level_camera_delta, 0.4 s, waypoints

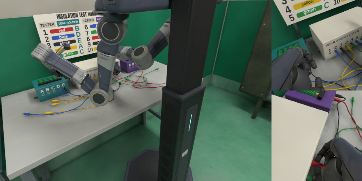R -198 492 1100, -45 88 17, 78 29 56, 0, tips 13 36 107, 18 57 110, 6 45 63, -11 44 55, -22 42 51. L -382 378 829, 34 91 22, 53 0 -85, 12, tips 17 -28 107, 17 -66 108, 6 -43 74, -10 -40 66, -21 -39 60. Base. Camera 532, -2 50 87, 100 3 0

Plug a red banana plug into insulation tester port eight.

R503500498500495500499t507523485i506477481m500500500r500500500l500500500 L499501502500500500501t500500500i500500500m500500500r500500499l500500500 B500500500
